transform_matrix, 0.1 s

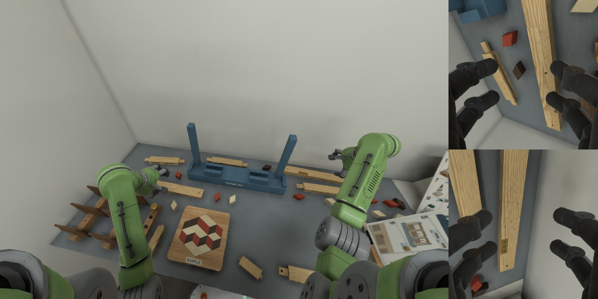R 557 -527 163, 41 -22 -89, 90 -8 43, 58, tips 18 -37 147, 18 37 147, -18 36 147, -18 -36 147. L 478 270 165, 56 -1 -83, -75 42 -51, 50, tips 18 33 147, 18 -32 147, -18 -33 146, -18 33 147. Base. Head 0 45. Camera 114 -1 713, 71 0 -71, 0 -100 0
right matrix: 0.166 0.898 0.408 0.557 0.972 -0.079 -0.222 -0.527 -0.167 0.433 -0.886 0.163; gripper: 0.058; thumb: 0.018 -0.037 0.147; index: 0.018 0.037 0.147; middle: -0.018 0.036 0.147; ring: -0.018 -0.036 0.147
left matrix: -0.354 -0.751 0.558 0.478 -0.909 0.417 -0.015 0.270 -0.222 -0.512 -0.830 0.165; gripper: 0.050; thumb: 0.018 0.033 0.147; index: 0.018 -0.032 0.147; middle: -0.018 -0.033 0.146; ring: -0.018 0.033 0.147
base: 0.000 0.000 0.000
head: -0.001 0.785

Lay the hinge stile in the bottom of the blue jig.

right matrix: 0.189 0.925 0.329 0.569 0.976 -0.138 -0.171 -0.563 -0.113 0.353 -0.929 0.127
left matrix: -0.354 -0.751 0.557 0.478 -0.909 0.417 -0.015 0.270 -0.221 -0.512 -0.830 0.165; index: 0.018 -0.033 0.147; middle: -0.018 -0.033 0.147
